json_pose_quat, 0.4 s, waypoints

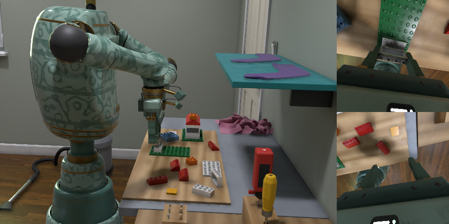R 325 -331 189, 1 0 -100, 0 -100 0, 75. L 306 1 70, 0 1 -100, -3 -100 -1, 63. Base. Camera 433 -1426 551, -6 97 -25, 100 6 2
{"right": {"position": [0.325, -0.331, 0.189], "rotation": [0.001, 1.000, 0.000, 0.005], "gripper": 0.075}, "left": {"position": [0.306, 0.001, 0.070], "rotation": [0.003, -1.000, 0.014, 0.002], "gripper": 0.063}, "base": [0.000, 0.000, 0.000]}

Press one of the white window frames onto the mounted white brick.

{"right": {"position": [0.324, -0.331, 0.189]}, "left": {"position": [0.307, 0.001, 0.063], "gripper": 0.053}}
